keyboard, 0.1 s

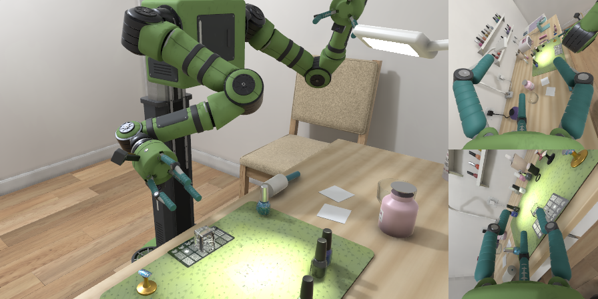R -78 344 618, 59 21 -78, -75 49 -44, 53. L 276 41 941, -42 16 -89, -87 20 45, 102. Camera 433, 0 38 93, 100 1 0

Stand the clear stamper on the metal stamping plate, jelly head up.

R> d3 f5 s5
